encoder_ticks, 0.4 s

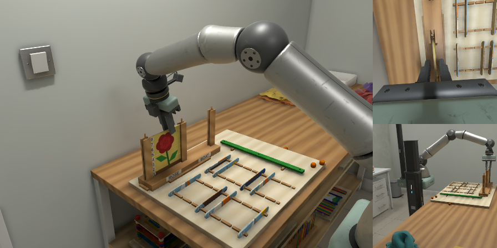R joints 68 47 -24 66 2 70 -88, 77 -639 187, -28 0 -96, -3 100 0, 19. Torso joints 487. Base. Camera 667 26 593, -65 -64 -40, -70 72 -2
2826,2587,1774,2799,2067,2849,1052,19,487,0,0,2048

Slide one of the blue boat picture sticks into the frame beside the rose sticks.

2826,2572,1772,2793,2063,2868,1048,20,487,0,0,2048
